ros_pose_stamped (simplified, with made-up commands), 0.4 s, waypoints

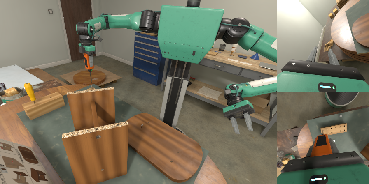R 340 -543 416, -1 0 -100, 32 95 0, 42. L 482 341 352, 94 17 -29, -13 -61 -78, 40. Base. Camera 1054 76 772, -80 -29 -53, -38 92 6
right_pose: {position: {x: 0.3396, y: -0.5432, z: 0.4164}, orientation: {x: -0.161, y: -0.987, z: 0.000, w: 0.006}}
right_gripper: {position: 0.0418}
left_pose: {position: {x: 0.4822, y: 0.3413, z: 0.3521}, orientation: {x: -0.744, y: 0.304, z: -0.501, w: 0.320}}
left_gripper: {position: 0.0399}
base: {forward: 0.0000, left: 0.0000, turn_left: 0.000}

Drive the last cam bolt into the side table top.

right_pose: {position: {x: 0.3413, y: -0.5426, z: 0.4060}, orientation: {x: -0.161, y: -0.987, z: 0.000, w: 0.006}}
right_gripper: {position: 0.0317}
left_pose: {position: {x: 0.4822, y: 0.3415, z: 0.3520}, orientation: {x: -0.744, y: 0.304, z: -0.501, w: 0.320}}
base: {forward: 0.0000, left: 0.0000, turn_left: 0.001}
